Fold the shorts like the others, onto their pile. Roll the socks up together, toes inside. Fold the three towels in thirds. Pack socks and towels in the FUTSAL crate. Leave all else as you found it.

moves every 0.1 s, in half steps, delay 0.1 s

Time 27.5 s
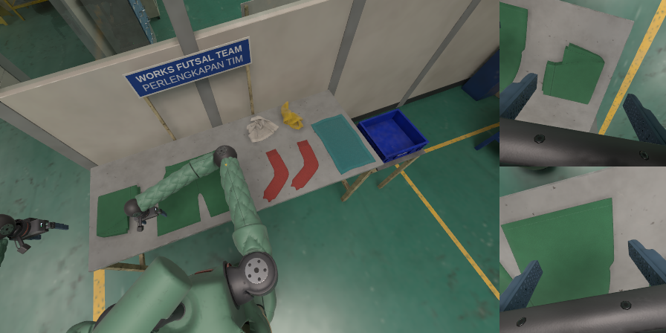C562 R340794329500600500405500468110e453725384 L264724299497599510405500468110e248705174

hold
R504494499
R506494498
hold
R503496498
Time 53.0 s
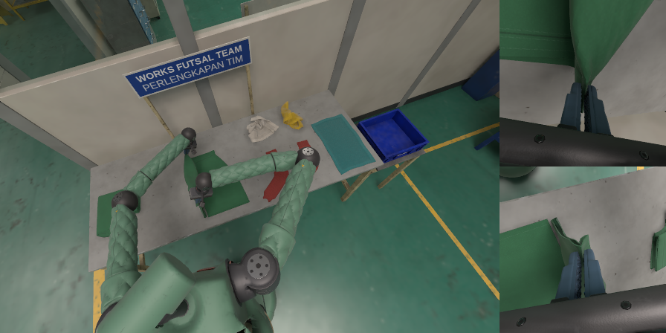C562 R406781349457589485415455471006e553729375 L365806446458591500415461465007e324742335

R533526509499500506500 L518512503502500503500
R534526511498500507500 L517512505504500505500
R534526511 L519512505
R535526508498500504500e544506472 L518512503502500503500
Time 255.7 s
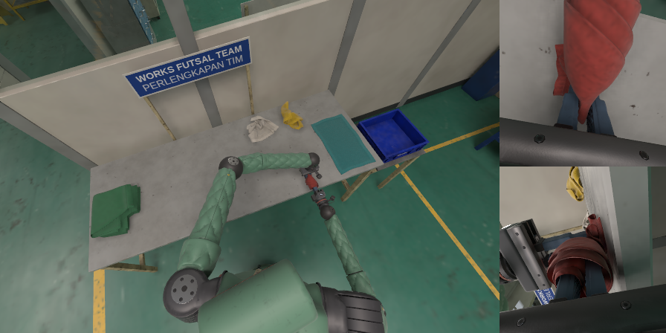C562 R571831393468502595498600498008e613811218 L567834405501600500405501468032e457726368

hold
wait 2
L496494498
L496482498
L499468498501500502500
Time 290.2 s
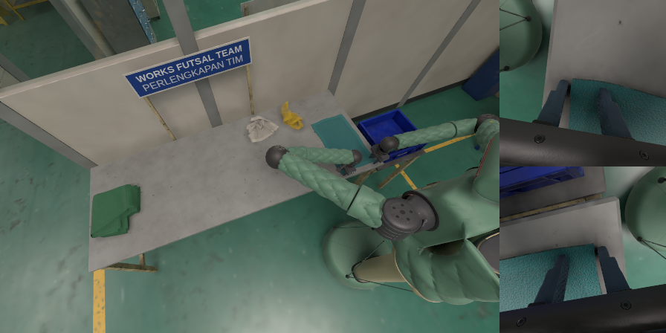C562 R680838431498600506532506406038e805766438 L626838412498600506468494594038e515733384

R496502508503500500490 L495500509503500500490
R498502504500500500493 L497502505501500502494
hold
L500500497500500500497
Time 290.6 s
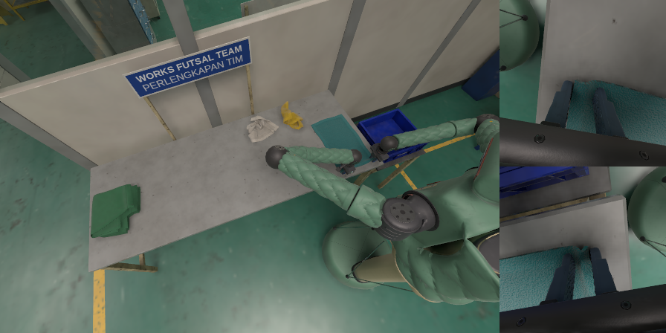C562 R679838432497600507533507406021e805766438 L625838413497600507468492594022e515732384

R500502497
L499502496
hold
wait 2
R499502498500500500490 L499502498497500500490
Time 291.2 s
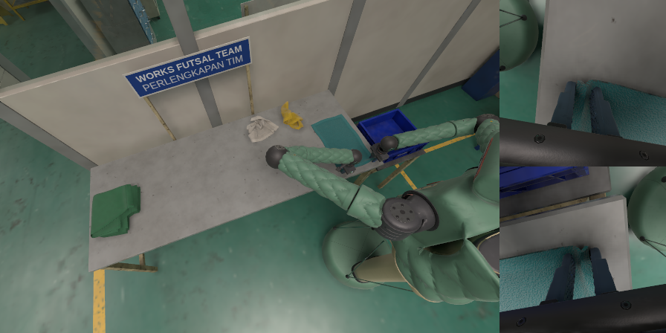C562 R679838432497600507533507406021e805766438 L625838413497600508468492594020e515732384

R497502502499500498490 L497502502497500500490
R498502504499502498490 L497500502499500498490
R498500501499502498490 L497502500499500498495
R500502497500500500495 L498502497500498500495
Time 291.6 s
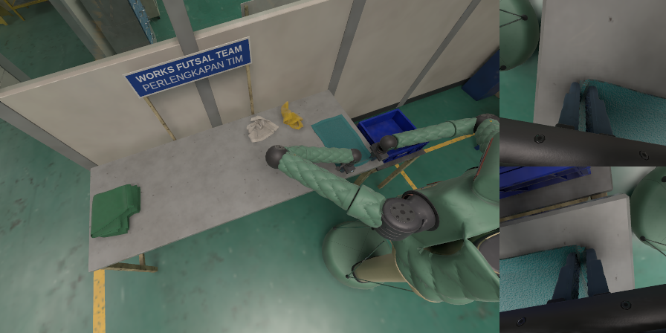C562 R679838433498600506532507405010e804766439 L625838414498600507468493594009e514732384

R500502497500500500495
hold
hold
hold
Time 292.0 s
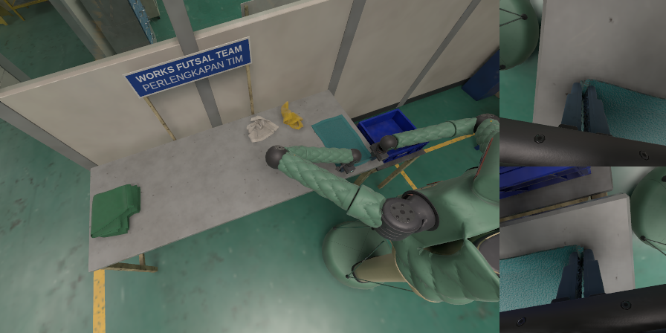C562 R679838433497600506532507405004e804766439 L625838414498600507467493594005e514732384

R500502497499500498490
hold
hold
hold
R498492501499500498500 L497490502494502499500
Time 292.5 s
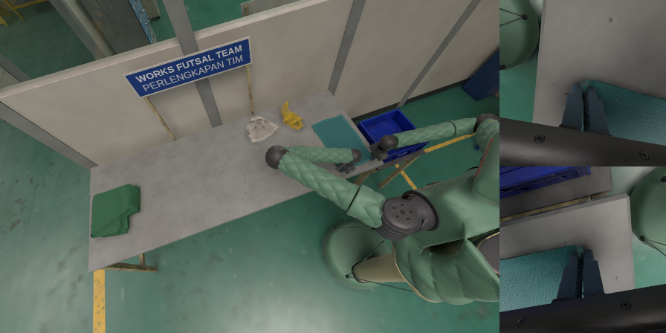C562 R679838433498600506532506405004e804766439 L625838414498600507467493594005e514732384

R496478508495500497500 L495478509492502499500
R494464518489500496500 L492464519489500496500
R492452525486500496500 L490454523486500496500
R490448529485500494500 L490450529486500496500
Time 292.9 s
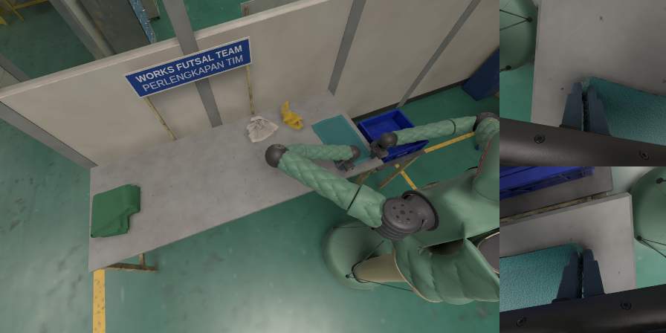C562 R678833436500600501532501405004e802763441 L624833417500600500468500595005e513727384

R489450532486500496500 L488452530486500496500
R487454536486500496500 L486454534486500496500
R489458537488500494500 L486456537486500496500
R486460540488500494500 L486462540486500496500e505476509
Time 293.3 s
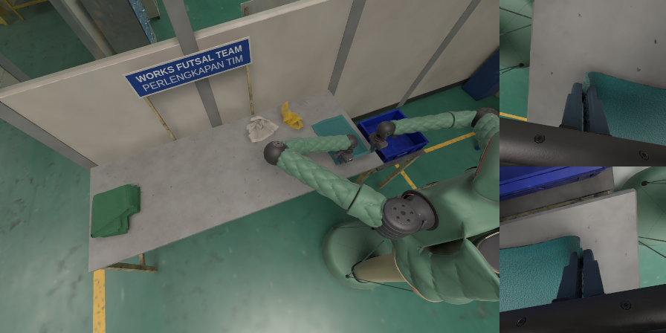C562 R676823444503600491532490406004e799758446 L622823425503599490468510594005e513721384

R485464542486500496500 L484464544486500496500
R485472545482500494500 L485472545483500495500
R485478548481500492500 L483480547482500494500
R483484549481500492500e452492526 L483484549481500492500
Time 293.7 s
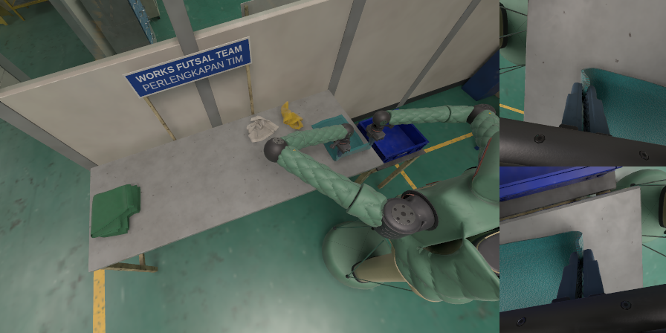C562 R673817453507598479532478408004e793756450 L619817434507597479469522592005e514718385

R482488548479500493500 L480488549479500493500
R483496549478500492500 L482498548479500493500
R485508548478500492500 L483508547478500492500
R487520544481500492500 L485520542479500493500
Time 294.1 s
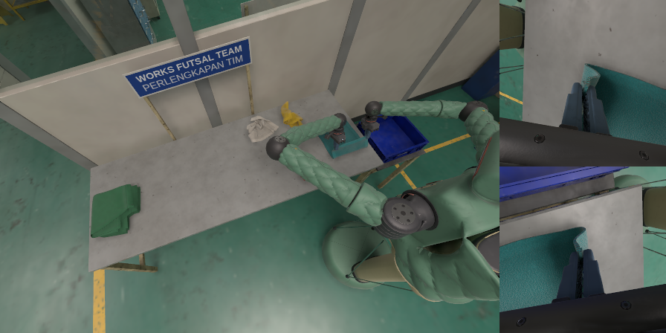C562 R669816465512593464530462412004e783756454 L615816445512593464470538588005e518721389

R487528538482500494500 L486528540481500495500e535534534
R487532536481500492500 L487534536481500495500e539538536
R489534537481500492500 L487532536482500494500e542542536
R487534538482498494500e434504517 L487534538482500494500
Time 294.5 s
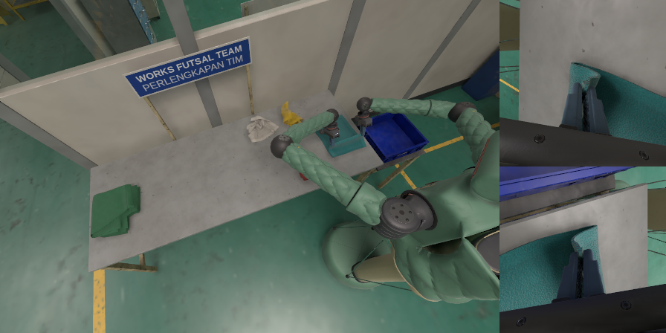C562 R666822474517586451527448419004e774760457 L612822454516585451472552581004e524728395

R487536536485498494500e433486522 L487536536482500494500
R489534537485500494500e429492521 L487538536483500495500
R489536534485500494500e429510513 L488538533486500496500
R492530525488500494500e438504512 L490528526489500496500
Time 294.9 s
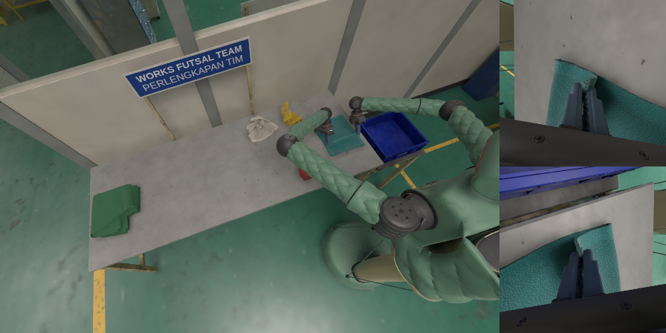C562 R663830482520578441526438426004e762759460 L609830463520578440475563573004e532735401

R494520518492500496500e444492514 L492522516492500496500
R496508508e462492510 L496508508496500498500
hold
hold
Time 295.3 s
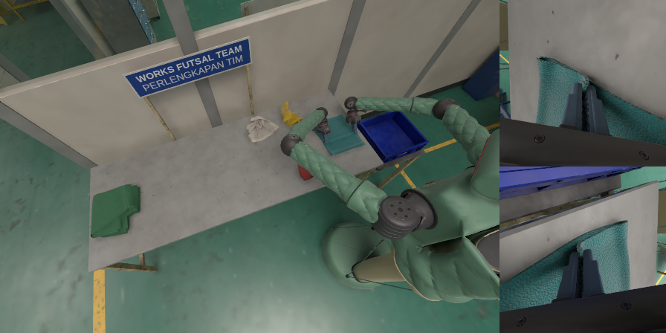C562 R662835486522575437524433429004e758756462 L608835467522574436476567570004e536739403

hold
hold
hold
R500498500
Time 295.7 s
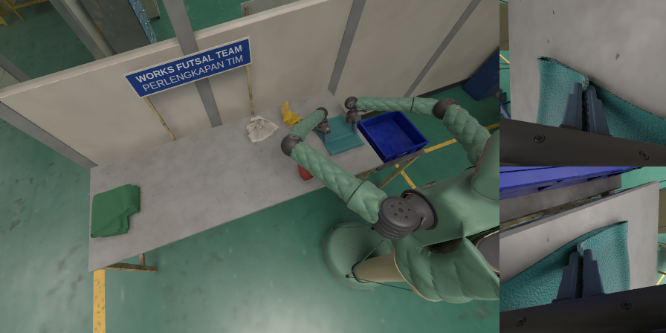C562 R662835485522575437524434429004e758757462 L608834466522574436476567570004e536739403

hold
hold
hold
R500492500499500498534 L499494498501500502534
R500488500 L497490500
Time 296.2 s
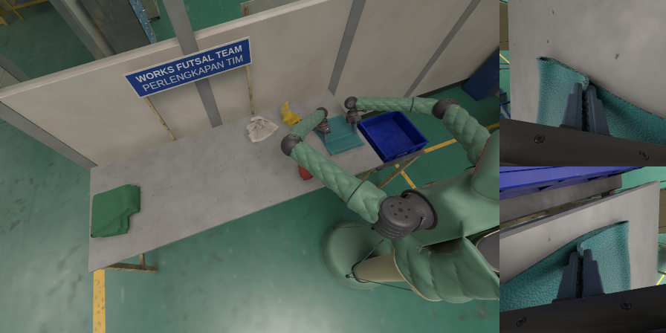C562 R662835486522575437524434429004e758756462 L608834466522574436476567570004e536738403

R498486504497500500500 L497488505
R495486509500500500500 L495486509
R492488516504500502500 L494486518504500502500
R490482523511500504500 L492484525511500504500
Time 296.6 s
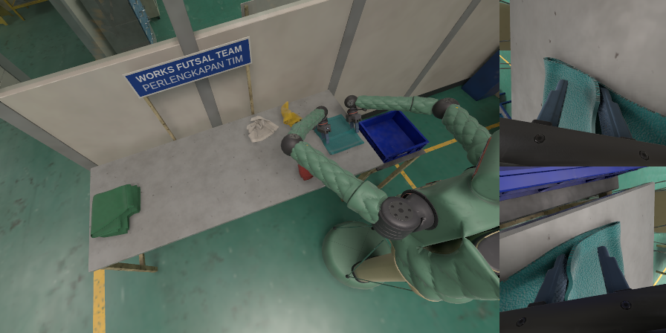C562 R662832488522574437524433430038e756755463 L607832468521575437476567571038e536737404

R487476531518500506500 L489476532519500508500
R486472534523500507500 L486472534525500508500
R492478522517500505500 L492480522
R498490507507500502500
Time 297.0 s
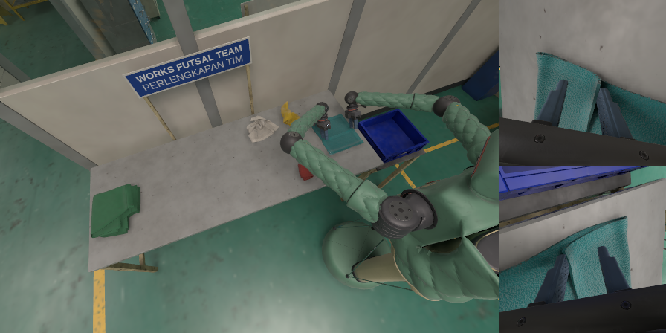C562 R659828494519583447527444422038e758751464 L605828475518583448473555579038e534732403

hold
hold
R495494507507500502500 L495494509507500502500
R491488517514500504500e484492505 L491488520514500504500
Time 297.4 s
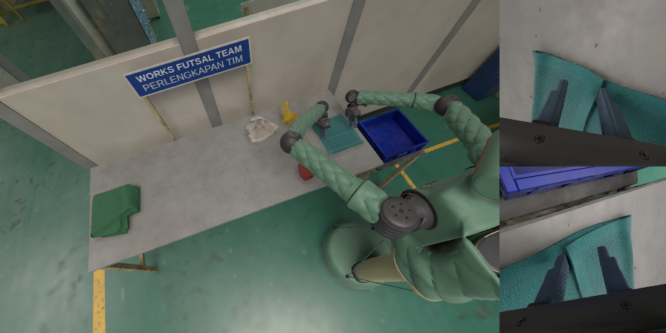C562 R659828495518584448527445421038e758751464 L605828476517584448473555579038e534732403

R486484534522500508500e485484507 L485484535522500508500e510484512
R482486545526500510500e483486508 L483486547527500509500e516484513
R480490555529500510500 L479490557529500510500e517488515
R478496559529500510500 L477496562529500510500e518496513
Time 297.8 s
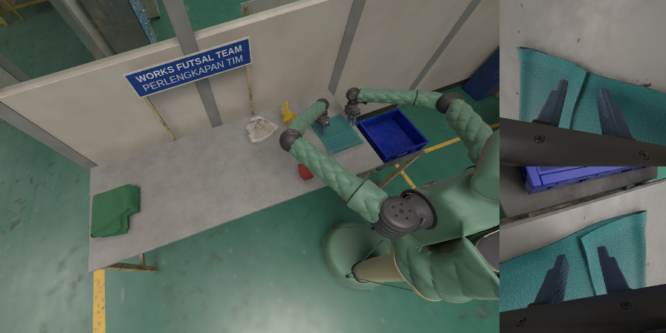C562 R656826503513592462530460413038e758747465 L602826485512592463470539587038e534726404

R474500564529500510500 L476502566530500509500e520500515
R472506568529502510500 L475506568530500509500
R472518571527502509500 L475516571527500509500
R472526568525500508500 L477524567525500508500
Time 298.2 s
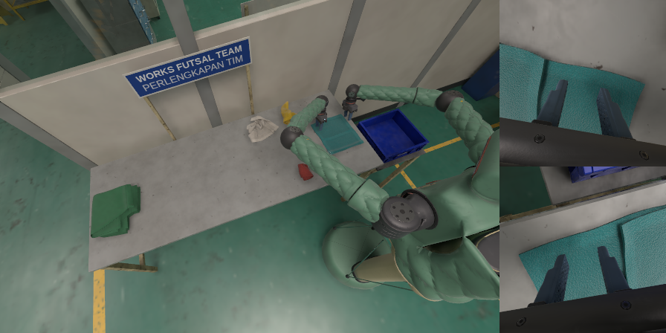C562 R651827518506598482531481407038e755746466 L597827499506598483468518593038e536725406

R477526557521500507500 L481526556519500508500
R484518541515500506500 L486520537514500504500e532522521
R491508520 L494508518
L498498504504500502500
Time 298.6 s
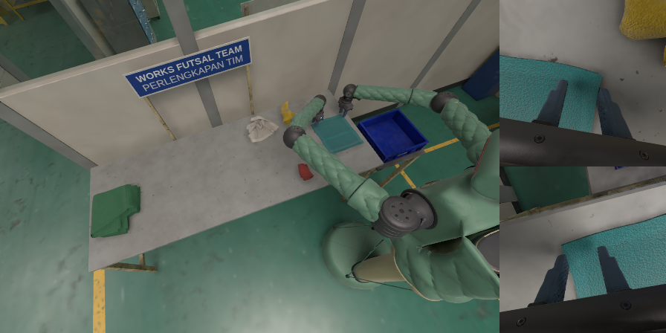C562 R646833529501600494532494405038e751748466 L593833510502600494468506594038e539727408

R500496497502500499500 L500496497
hold
R499498498 L500500497
R497510500 L499512498
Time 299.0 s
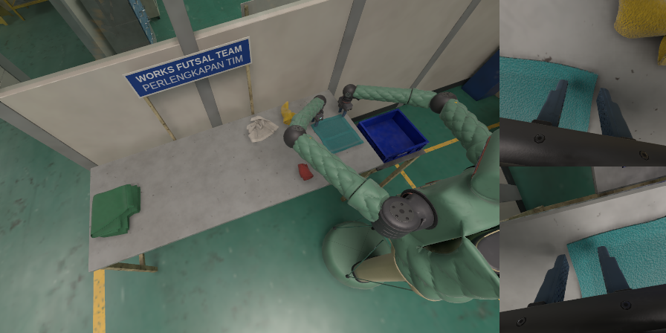C562 R646833530502600495532494405038e750748466 L593832511501600495468505594038e539727408

R497522502 L496522501
R497528502 L496528501499500498500
R497526505 L496524501
R497516500 L498518497
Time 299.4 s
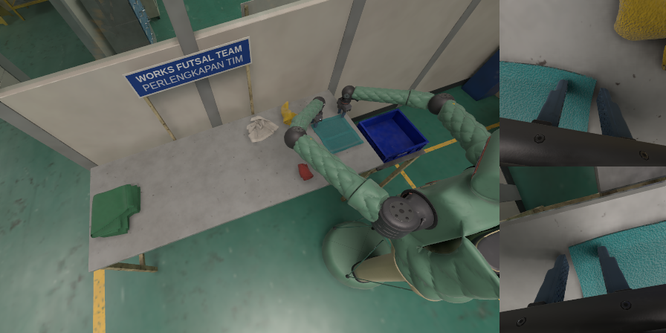C562 R646838531502600495532494405038e748751465 L593838511502600495468506594038e541731408

R499508498502500499500 L498508497
R499506498
R500504497 L498506497
L498504497
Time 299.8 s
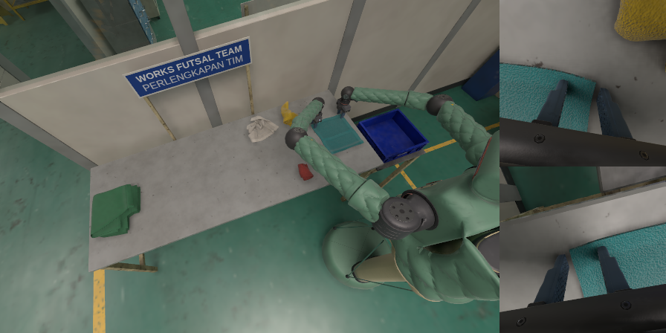C562 R645838531502600495532494405038e747751465 L592838511502600494468506594038e541732409

R500502497
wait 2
R501502494500500500483 L499504493500502500483
R503502488497500500500 L502502486497502500500
R505502483496500498500 L503502482497500500500
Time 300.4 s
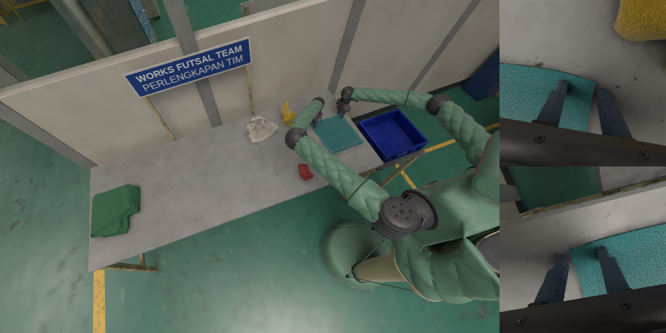C562 R645838531503600494532494406035e747751465 L592838511502600494468507595039e541732408

L502500486
R501500494
hold
hold
L499502496500500500497
